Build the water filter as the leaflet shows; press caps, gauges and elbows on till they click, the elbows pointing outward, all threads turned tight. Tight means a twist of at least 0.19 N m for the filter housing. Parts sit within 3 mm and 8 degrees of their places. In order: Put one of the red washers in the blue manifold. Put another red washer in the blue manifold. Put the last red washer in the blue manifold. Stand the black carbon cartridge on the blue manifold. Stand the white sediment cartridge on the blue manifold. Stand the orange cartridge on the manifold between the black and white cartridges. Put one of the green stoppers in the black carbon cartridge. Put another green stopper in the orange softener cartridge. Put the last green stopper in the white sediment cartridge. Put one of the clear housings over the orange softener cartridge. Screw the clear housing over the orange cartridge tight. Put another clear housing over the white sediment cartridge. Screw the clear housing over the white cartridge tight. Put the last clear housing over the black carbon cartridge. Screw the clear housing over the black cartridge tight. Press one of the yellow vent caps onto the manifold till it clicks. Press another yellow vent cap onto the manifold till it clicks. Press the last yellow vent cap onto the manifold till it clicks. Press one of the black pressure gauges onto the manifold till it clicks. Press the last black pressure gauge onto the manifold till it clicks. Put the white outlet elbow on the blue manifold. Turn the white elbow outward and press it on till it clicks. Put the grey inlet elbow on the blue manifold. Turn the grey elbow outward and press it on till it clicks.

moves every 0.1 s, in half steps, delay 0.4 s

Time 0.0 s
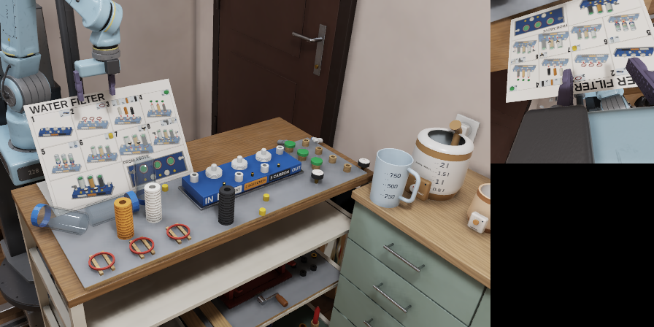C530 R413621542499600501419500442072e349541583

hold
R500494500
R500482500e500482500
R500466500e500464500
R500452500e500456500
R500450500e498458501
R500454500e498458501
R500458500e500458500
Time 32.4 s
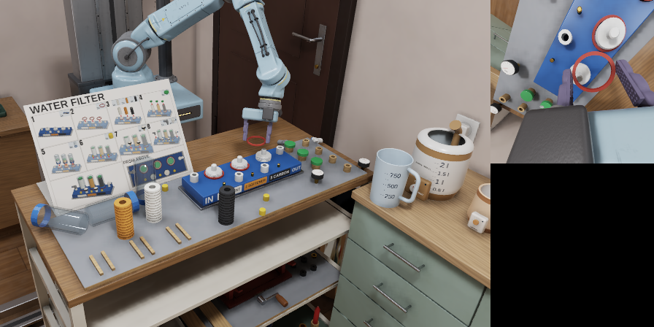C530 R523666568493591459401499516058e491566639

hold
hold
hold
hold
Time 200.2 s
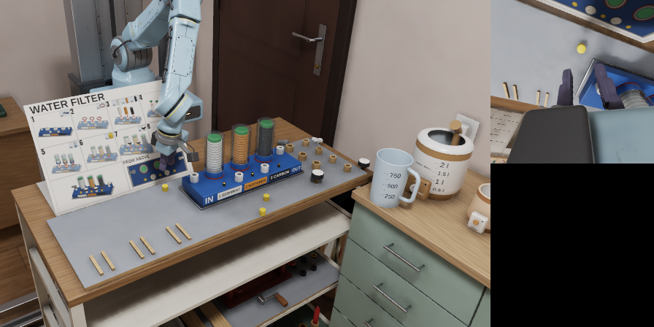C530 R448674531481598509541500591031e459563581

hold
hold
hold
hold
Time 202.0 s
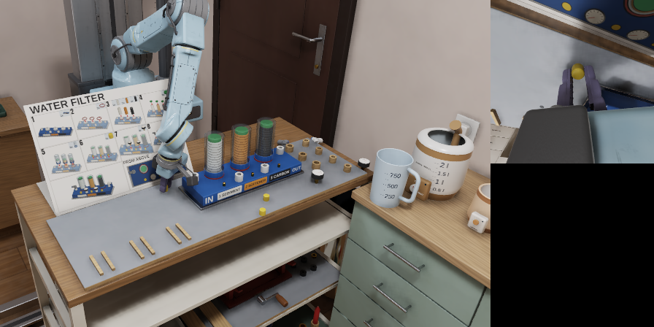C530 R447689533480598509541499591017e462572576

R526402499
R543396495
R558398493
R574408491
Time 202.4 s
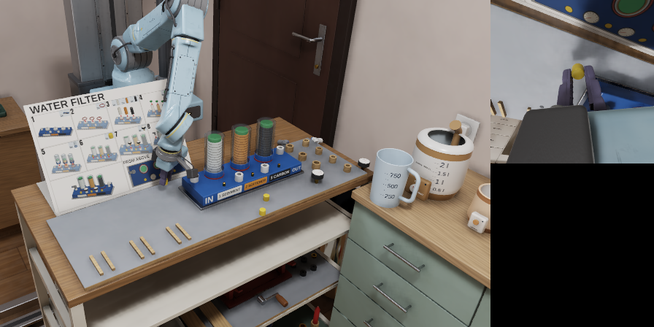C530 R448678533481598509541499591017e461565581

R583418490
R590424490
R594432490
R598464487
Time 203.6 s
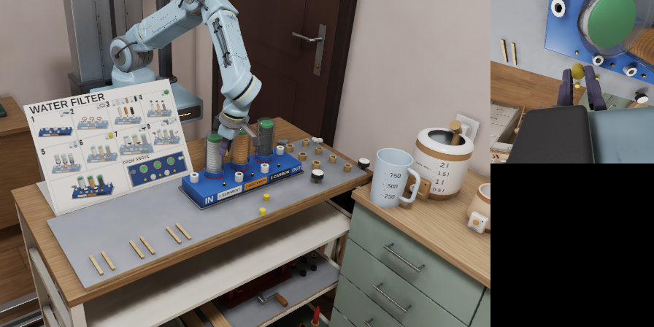C530 R489660528480598509541499591017e474570590

hold
hold
hold
hold
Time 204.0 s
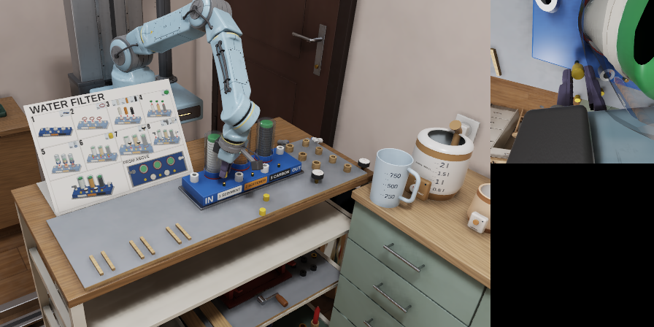C530 R489672528480598509541500591017e476576587

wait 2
R499502498
R499508498
R499512498
R501512497
R501510497499500498500
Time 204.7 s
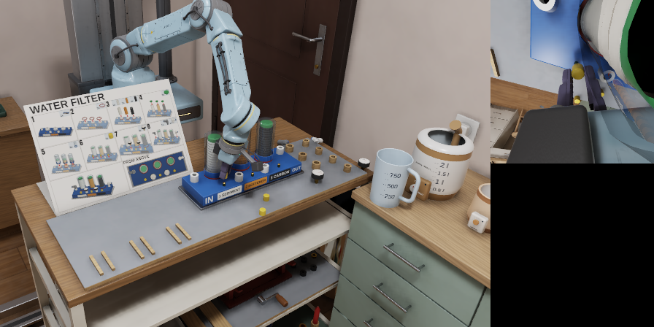C530 R489672528480598509541500591017e476576587

R500512500
R498512501
R500510500
R500510500
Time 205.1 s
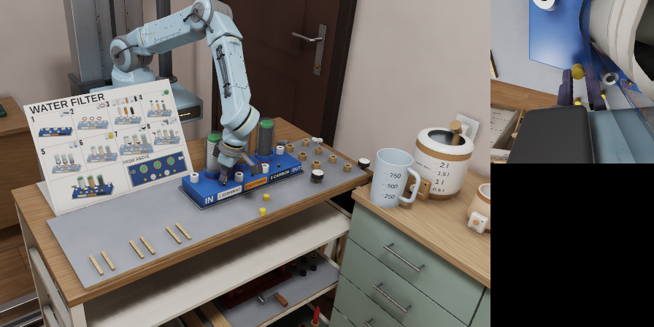C530 R489675528481598509541500591017e477578586

R500512500
R500516500
R498514501
R498510501
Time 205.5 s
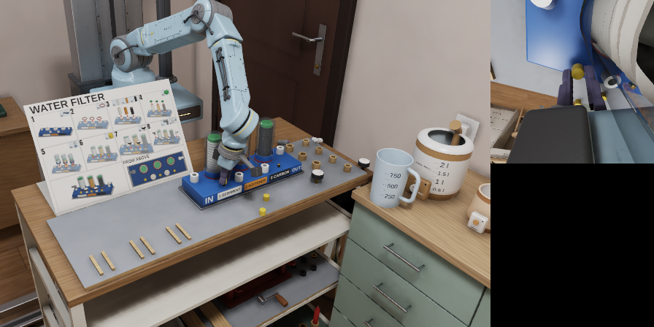C530 R489677528481598509541500591017e477578586

R498514501
R498518501
R498520501
R498524501
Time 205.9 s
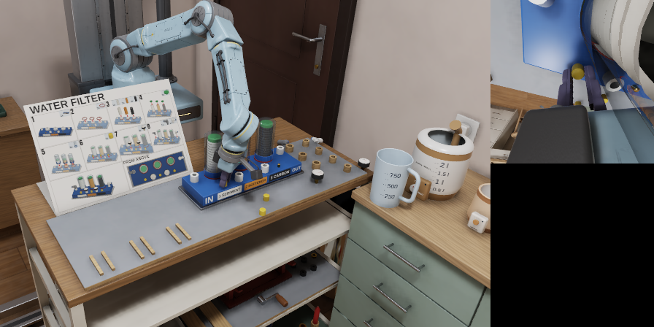C530 R489679528481598509541500591017e477580585

R502502499
R500500500
hold
hold
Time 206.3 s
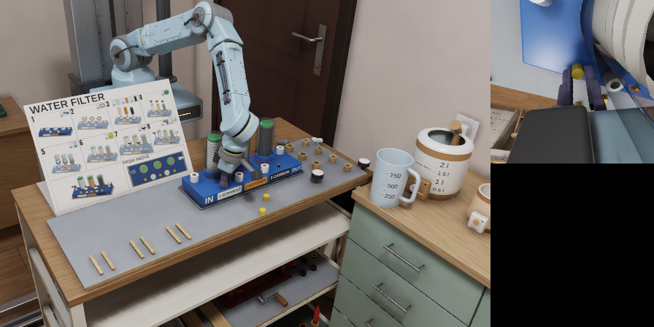C530 R490679527481598509541500591017e477580585

hold
hold
R498496501
R497492502
hold
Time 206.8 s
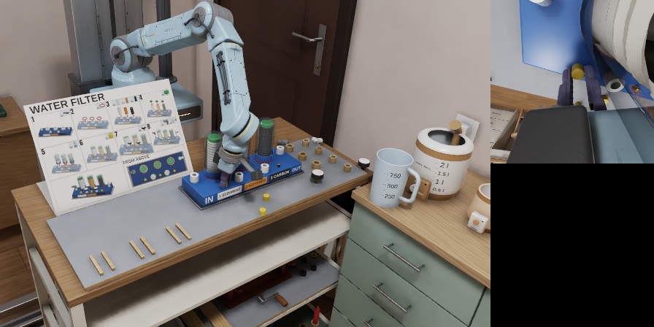C530 R490679527481598509541500591017e478580585

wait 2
R497496502501500502511
R497498502
R497498499
R499494496
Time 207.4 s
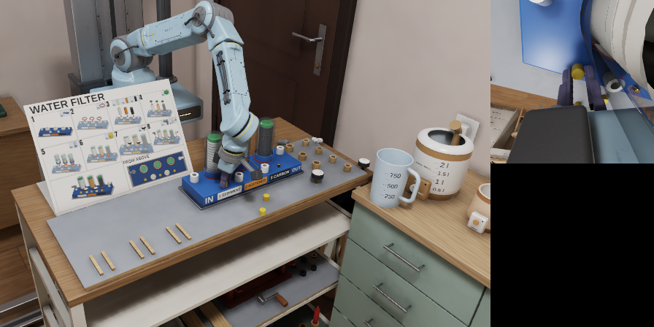C530 R490679527482598508541500591017e478580585

R502470496500498500500
R506444498499492498503
R522420500501474497500
R542414498501454497500
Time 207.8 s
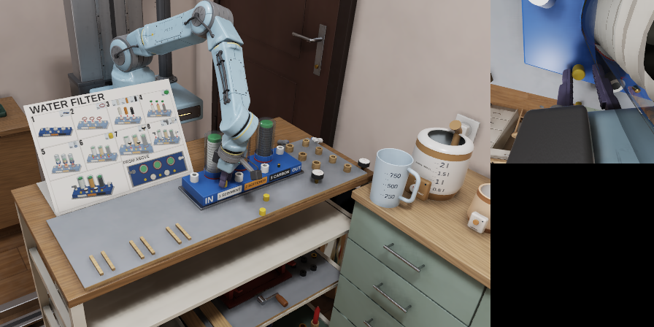C530 R489678527481598509541500591028e477580585

R572444500499438498500
R594488500499432498500
R601528499500428500500
R592550501499430503500
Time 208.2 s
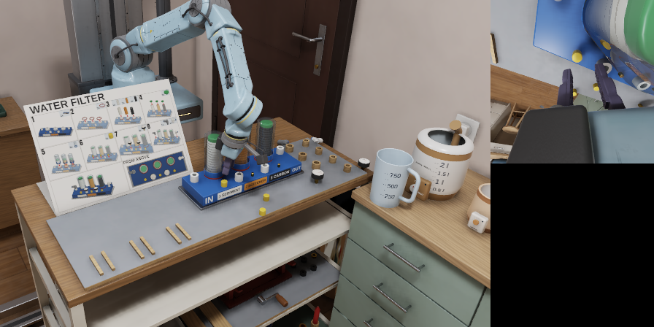C530 R494663527482598505522499598031e475572589

R578568501499436503500
R559578501499446503500
R533570499498462501500
R514550500498478501500
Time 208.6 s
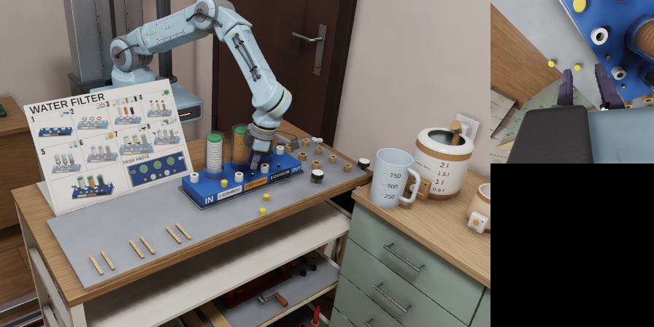C530 R514666527481598495470499595031e481580589

R502526499498490501500
hold
R500502500
hold
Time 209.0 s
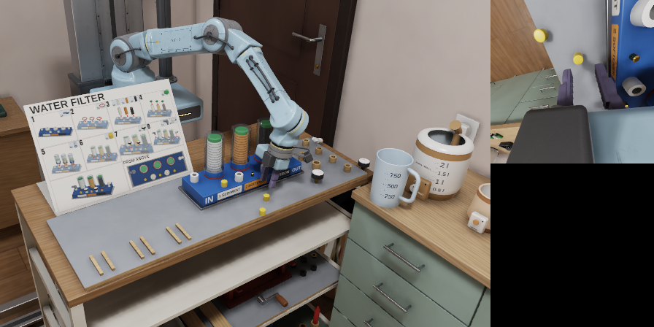C530 R523680527482598489443499582031e485592588

hold
hold
hold
hold
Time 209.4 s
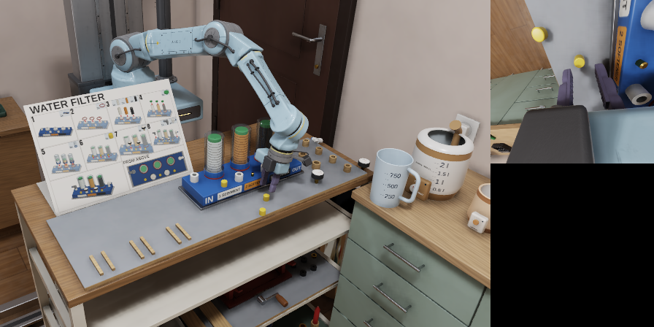C530 R523682527482598488442499581031e486593588

R501516497500498500500
R499534496
R496538498502498499500
R492528503502498499469
R495516503500500500500
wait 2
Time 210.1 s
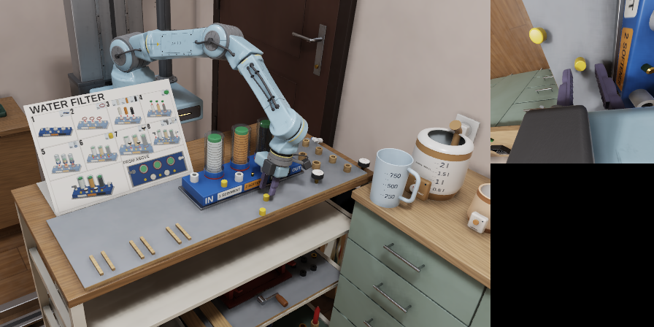C530 R523686526482598488441499581031e486596586

hold
hold
R498496501
R498478501500504500500
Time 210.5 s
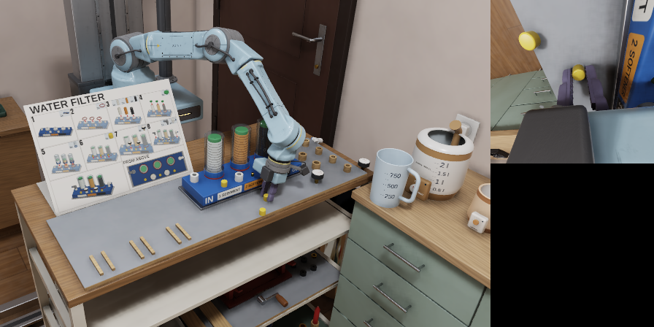C530 R522689526482598489441499581017e486597586

R498456504500512500500
R491438511501532497500
R481430522501552497500
R470436537502566499500
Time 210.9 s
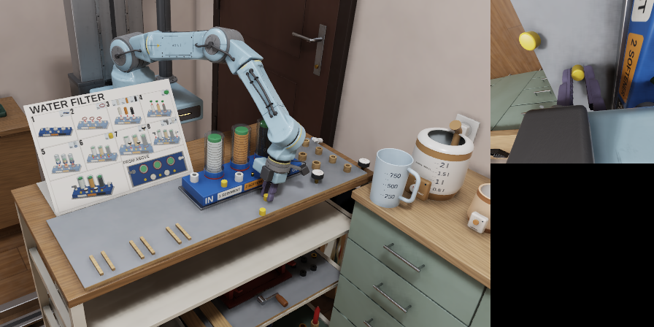C530 R522688527482598489441499581017e486596587

R463452549501568502500
R458472552502564503500
R460490551502554503500e495460528
R474512532499534503500e499482513
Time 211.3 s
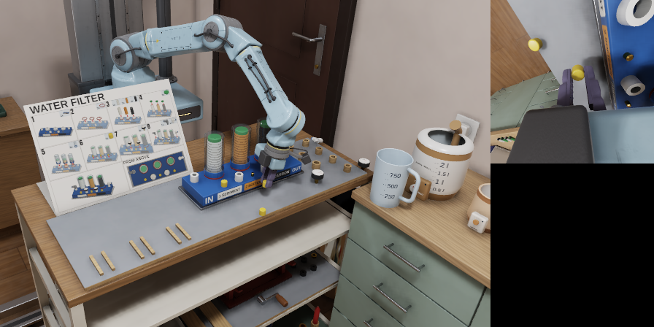C530 R519675530482598494467500594017e485584591

R488526515499516503500e504504502
R496520505501506502500e504510499
hold
R500500500
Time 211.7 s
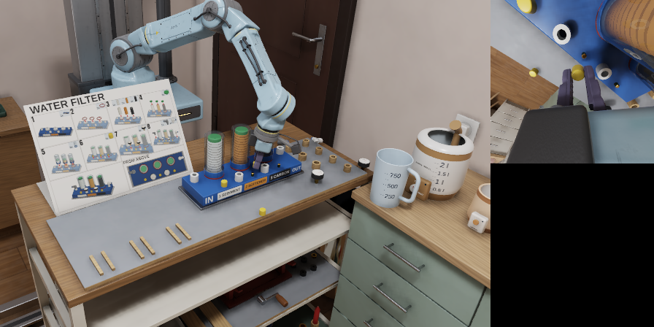C530 R511670541479598503510499599016e484576597

hold
hold
hold
hold
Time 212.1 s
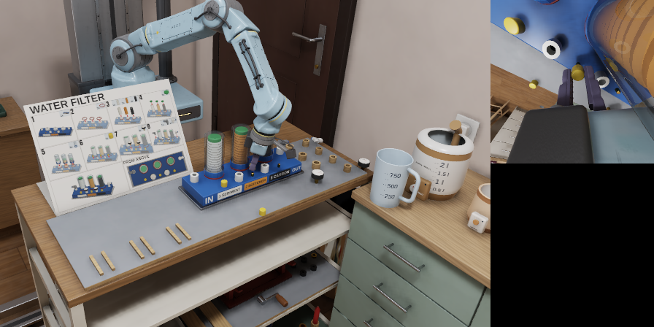C530 R510673542478598504515499599017e484577597

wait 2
R500502500499500498500
R500506500
R500510500499500498500
R501512502
R501512502499500498500
R502512499
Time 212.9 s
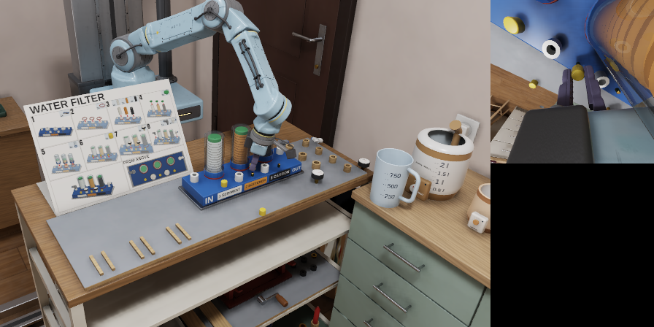C530 R510673542479598504515499599017e485577597

R502510499
R500510500
R500510500
R500510500
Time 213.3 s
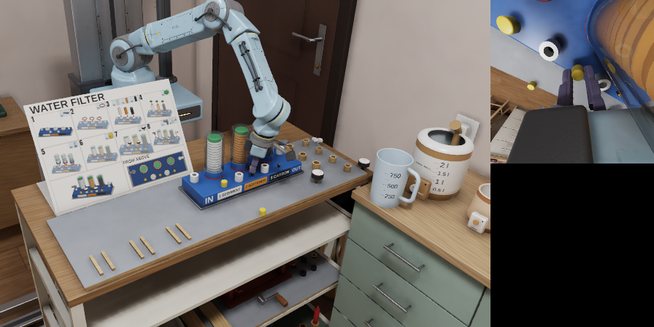C530 R510676542480598503515500599017e485579597

R500510500
R500510500
R500510500
R500516500
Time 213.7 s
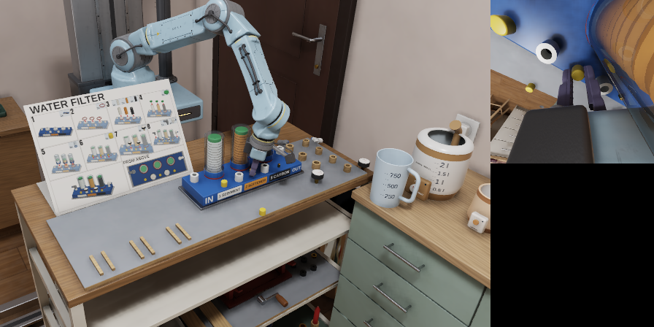C530 R510678542480598503515500599017e486580597

R500518500
R500522500
R500524500
R502502499
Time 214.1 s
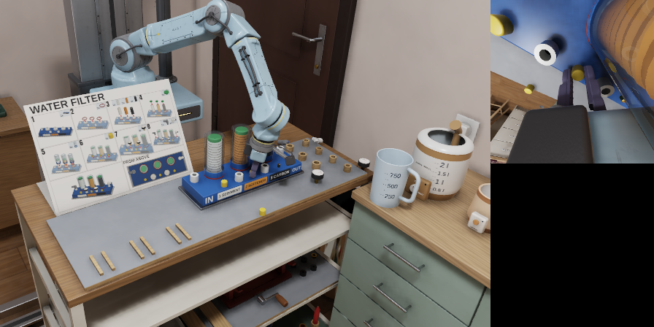C530 R510679542480598503515500599017e486581596

R500500500
hold
hold
hold
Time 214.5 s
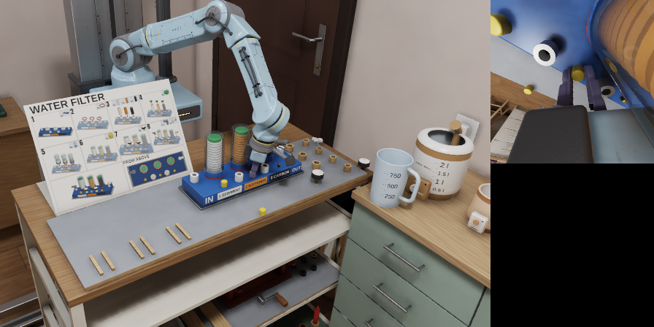C530 R510680542480598503515500599017e486581596

hold
R500494500
R500492500
hold
R500490500
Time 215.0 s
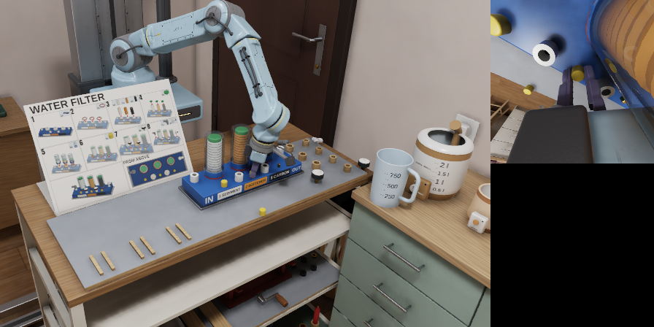C530 R510680542480598503515500599016e486581596

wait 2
R500494500500500500511
R499498498
R498496497
R498496497
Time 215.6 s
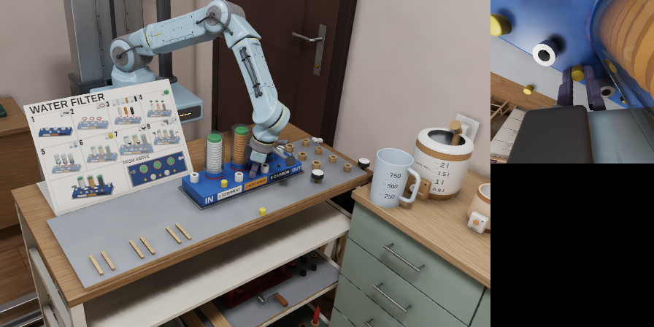C530 R510680542480598503515500599016e486580597

R501476497
R506458494499500498504
R511464463498500489500
R517484428497500478500
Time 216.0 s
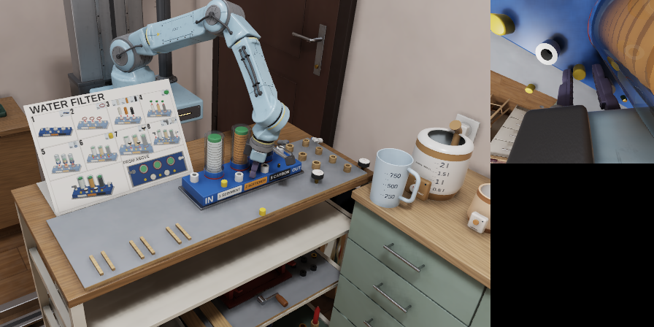C530 R510679541480598503515500599028e485580596

R517512407495500467500
R517528404493500461500
R516534409494500463500
R515534418496500469500
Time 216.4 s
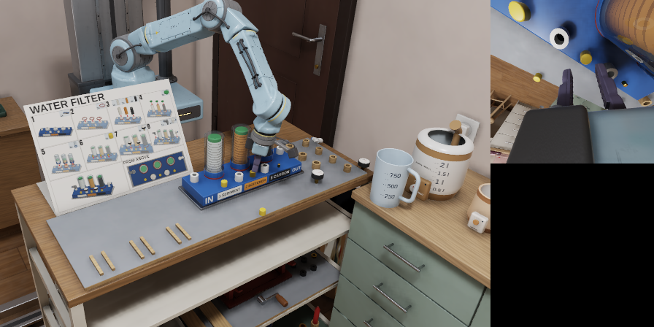C530 R512672533488599502515500599032e482578592

R511526437497500478500
R506518455497500488500
R504510478498500494500
hold
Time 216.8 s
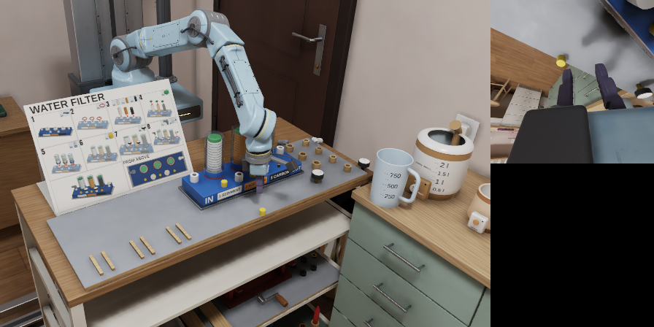C530 R516678514514599498515500599032e473587577

hold
hold
hold
hold
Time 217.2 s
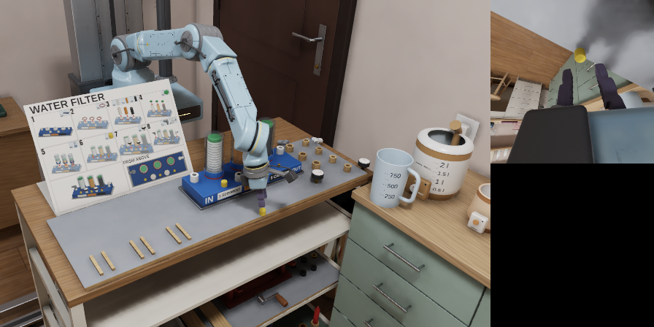C530 R517681508520598497515500599032e471592572

hold
R502518499
R502536499501502497500
R504540502
R504530507500500500468
R504516507
hold
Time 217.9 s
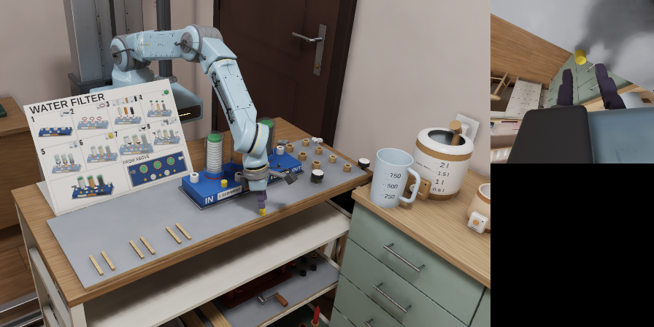C530 R517685508520598497516500599032e471594571

hold
hold
hold
R500496500
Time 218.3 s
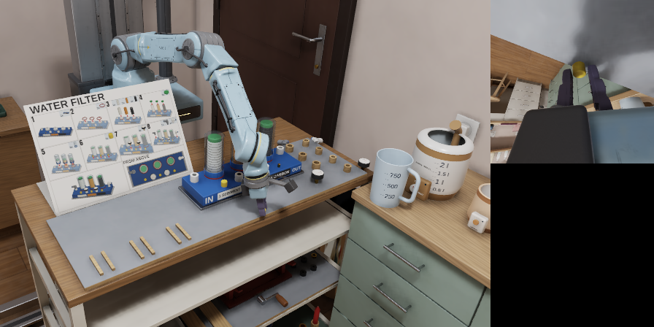C530 R518689509520598497516500599017e472596571

R501474504500494500500
R502448511498484501500
R508428530496462505500
R517420554497442509500
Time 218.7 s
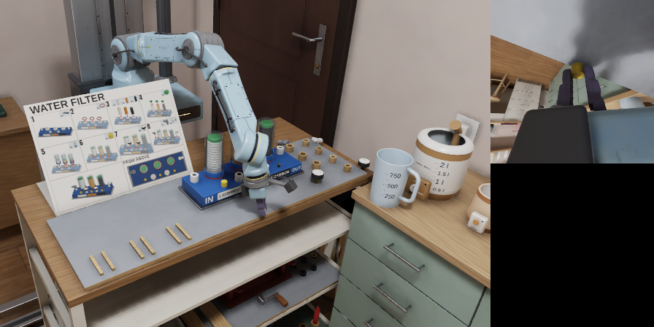C530 R518689509520598497516500599017e472596571

R521430570497430509500
R523444581498422508500
R524456583500418507500
R525460584502416506500
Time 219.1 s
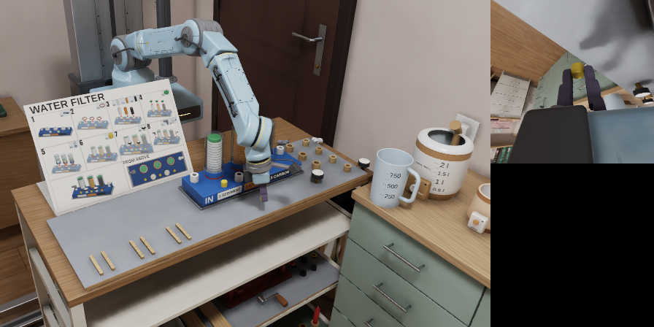C530 R519675515518598500489502599017e471585576

R525464584503416505500
R525470584505416504500e498476518
R528482588506418501500
R527498590506420498500
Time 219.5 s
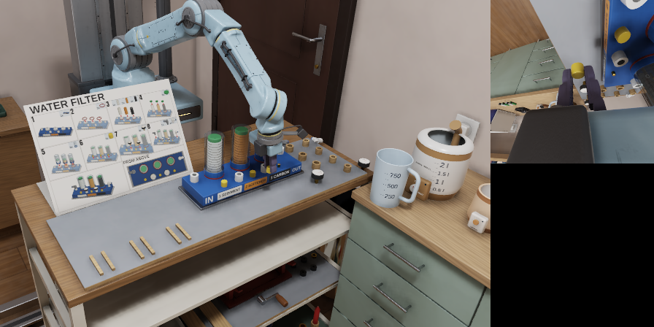C530 R525664533511599508434501575017e471574583

R524534575508430497500
R517562554508440497500
R508566526506460498500
R502550511503478498500
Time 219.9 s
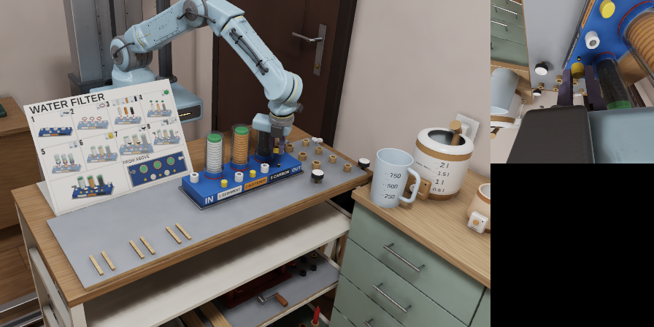C530 R530660552503599516403499523017e472570587

R501526502500492500500
hold
R500500500500500500500
hold
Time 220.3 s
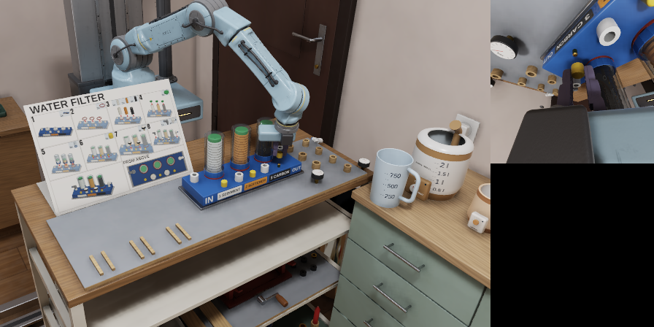C530 R533672559498598521400500491017e475577585

R500500500
hold
hold
hold
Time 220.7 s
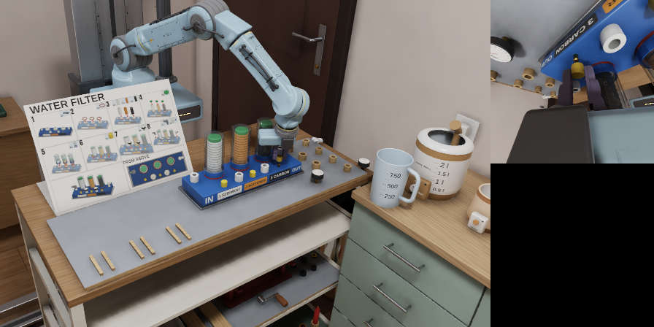C530 R533673559498598521401500490017e476578585

hold
R500504500
R500510500501500502500
R501512502
R501510502501500502500
R500510500
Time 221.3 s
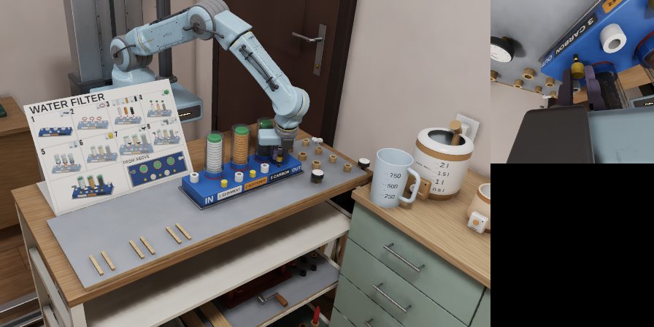C530 R533673559498598521401500490017e476578585

R502510499
R502510499
R500510500
R500512500
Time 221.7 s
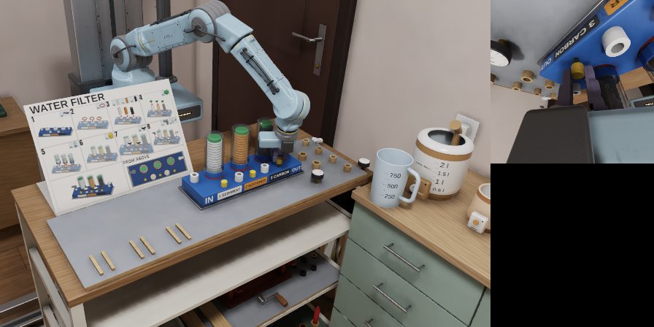C530 R533676559497598521401499490017e477580584

R500510500
R500510500
R500510500
R500514500
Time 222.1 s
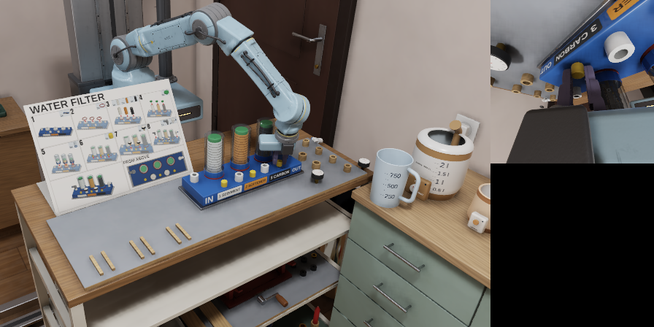C530 R533678559497598522401499490017e478582584

R500518500
R500522500
R500524500
R502502499
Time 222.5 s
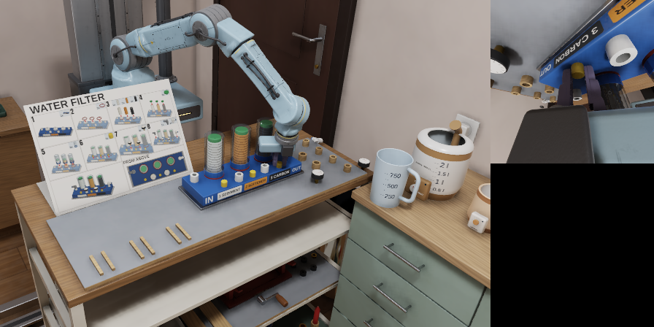C530 R533679559497598522401499490017e478582584

hold
hold
hold
hold
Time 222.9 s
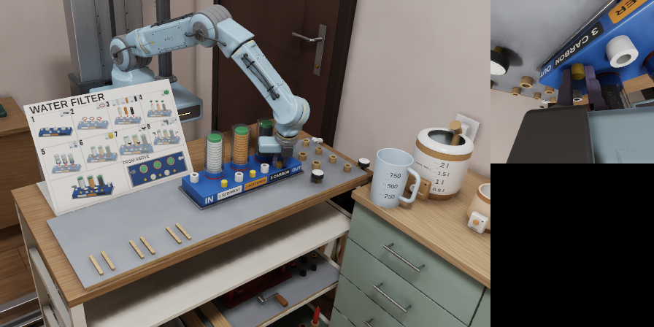C530 R533679559496598522401498490017e478583584

hold
R500496500
R500492500
hold
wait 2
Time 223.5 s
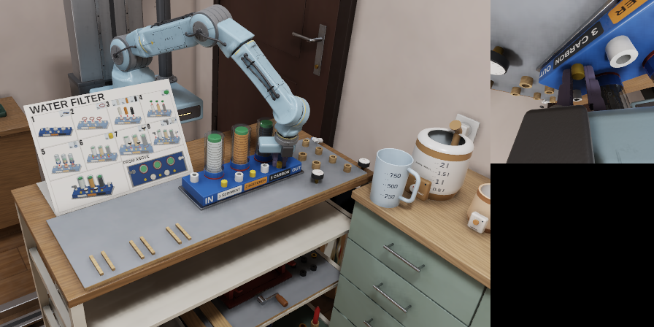C530 R533679559497598521401499490017e478582584

R500494500500500500511
R500498500
R503498501
R504496499500500500500
R503472501
R500442500
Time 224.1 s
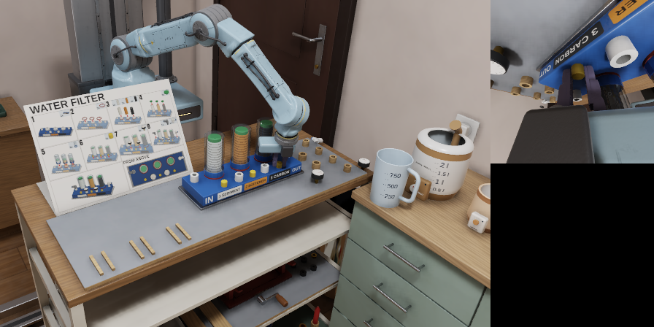C530 R533679559497598521401499490024e478582584

R499412498
R499390498
R498386501
R500392500
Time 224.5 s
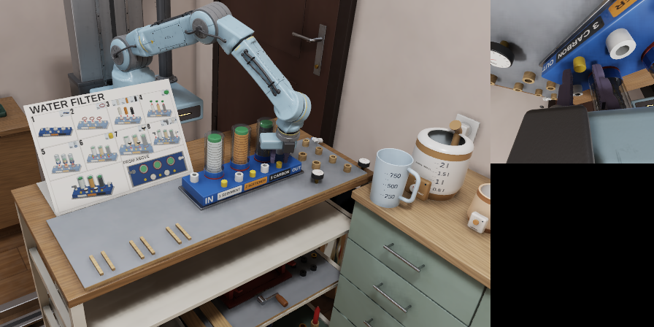C530 R534673559497598521401499490028e477578585

R500420500
R500448500
R500474500
hold
